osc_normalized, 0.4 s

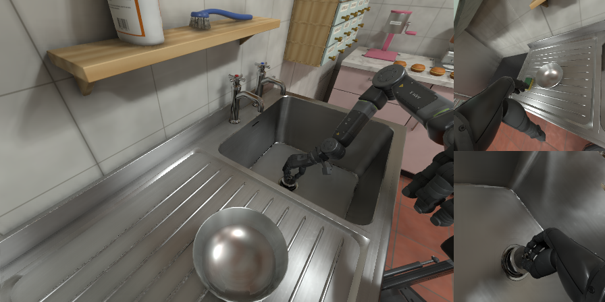R 326 -509 662, 5 -7 -100, 92 -39 7, 10, tips 16 33 124, 22 62 126, 4 54 125, -12 51 122, -27 53 110. L 436 -22 1184, 0 0 -100, -100 0 0, 96, tips 15 12 123, 21 -106 124, 4 -106 125, -13 -107 122, -28 -104 102. Camera 709 82 1347, -11 -76 -65, -99 13 2

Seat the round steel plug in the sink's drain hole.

[0.001, -0.003, -0.120, 0.000, 0.000, 0.000, 0.99, 0.000, 0.000, 0.000, 0.000, 0.000, 0.000, 0.000, 0.000, 0.000, 0.000, 0.000, 0.000, 0.000, 0.000, 0.000, 0.001, -0.001, -0.001, 0.000, 0.000, 0.000, -1.00, 0.000, 0.000, 0.000, 0.000, 0.000, 0.000, 0.000, 0.000, 0.000, 0.000, 0.000, 0.000, 0.000, 0.000, 0.000]
